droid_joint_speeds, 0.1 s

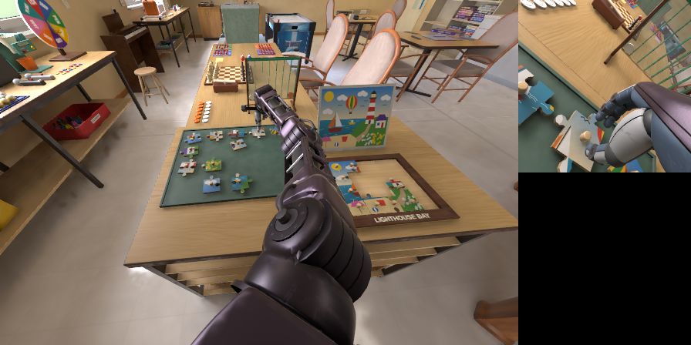R joints 41 67 -15 47 44 -62 23, 445 -684 60, 0 0 -100, 58 -81 0, 29, tips 13 18 105, 20 60 106, 5 60 105, -8 34 55, -18 33 49. Torso joints 591. Base. Head -60 48. Camera 90 -72 510, 33 -58 -74, -87 -50 0

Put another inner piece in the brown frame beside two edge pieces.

[-0.05, -0.09, 0.00, -0.15, -0.02, 0.17, -0.03, 0.77, 0.000, 0.000, 0.000, 0.001, -0.022, 0.001, 0.000, -0.010, 0.000, 0.000, 0.000, 0.000, 0.000, 0.000, 0.000, 0.000, 0.000, 0.000, 0.00, 0.00, 0.00]
